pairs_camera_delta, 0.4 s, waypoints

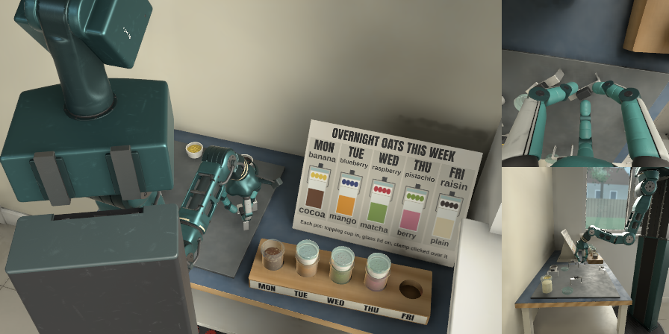R -22 114 1535, 2 71 70, -67 53 -52, 28, tips 0 -22 153, 19 11 153, -19 11 152. Base. Camera 2012, -2 -72 -70

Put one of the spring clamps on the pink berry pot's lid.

position x=+1 y=-1 z=+0 rotation rx=-0.1 ry=+0.0 rz=-0.7 grip=-15 thumb thumb_x=+0 thumb_y=+9 thumb_z=+0 index index_x=-7 index_y=-4 index_z=+0 middle middle_x=+6 middle_y=-4 middle_z=+0 | base forward=+0 left=+0 turn_left=+0.0
